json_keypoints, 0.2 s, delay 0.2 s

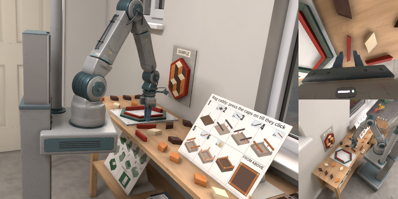R 380 193 59, 0 1 -100, 1 -100 -1, 32. Base. Camera -51 -1260 585, 28 92 -27, 96 -26 9
{"arm": {"points": [379.7, 192.3, 178.9, 379.7, 218.8, 59.1, 380.1, 167.1, 58.8]}, "base": [0.0, 0.0, 0.000]}

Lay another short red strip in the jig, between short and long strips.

{"arm": {"points": [380.6, 190.5, 164.0, 383.1, 216.9, 44.1, 378.3, 165.4, 43.8]}}
